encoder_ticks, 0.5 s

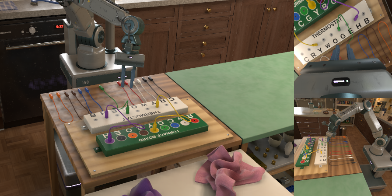R joints -134 -42 -107 97 -63 68 68, 624 -26 120, 29 -20 -93, -43 -90 6, 22. Torso joints 413. Base. Camera 1795 -504 770, -79 38 -49, 41 91 5
524,1575,833,3153,1334,2821,2820,22,413,0,0,2048

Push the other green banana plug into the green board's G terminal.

575,1504,888,3136,1509,3012,2579,22,413,0,0,2048
